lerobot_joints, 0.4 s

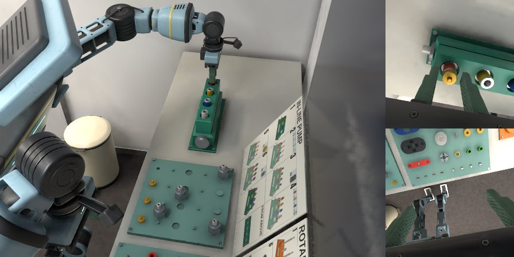R joints 151 52 -87 103 -61 114 -123, 423 -280 378, 0 0 -100, 0 -100 0, 110. L joints 128 63 -104 63 96 -88 -1, 547 571 136, 1 0 -100, 0 -100 0, 34. Torso joints 404. Base. Camera 675 -589 982, -13 71 -69, 99 17 -1
{"right_j1.pos": 150.8, "right_j2.pos": 52.3, "right_j3.pos": -86.8, "right_j4.pos": 102.9, "right_j5.pos": -61.4, "right_j6.pos": 113.7, "right_j7.pos": -122.7, "right_grip.pos": 100, "left_j1.pos": 127.7, "left_j2.pos": 63.2, "left_j3.pos": -103.8, "left_j4.pos": 62.7, "left_j5.pos": 96.4, "left_j6.pos": -88.0, "left_j7.pos": -1.1, "left_grip.pos": 31, "t1.pos": 404.2, "forward.pos": 0.0, "left.pos": 0.0, "turn_left.pos": 0.0}

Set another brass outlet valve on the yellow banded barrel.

{"right_j1.pos": 150.9, "right_j2.pos": 52.4, "right_j3.pos": -86.8, "right_j4.pos": 102.9, "right_j5.pos": -61.4, "right_j6.pos": 113.7, "right_j7.pos": -122.7, "right_grip.pos": 100, "left_j1.pos": 129.8, "left_j2.pos": 63.4, "left_j3.pos": -102.8, "left_j4.pos": 63.6, "left_j5.pos": 95.9, "left_j6.pos": -90.9, "left_j7.pos": -0.3, "left_grip.pos": 31, "t1.pos": 404.2, "forward.pos": 0.0, "left.pos": 0.1, "turn_left.pos": 0.0}
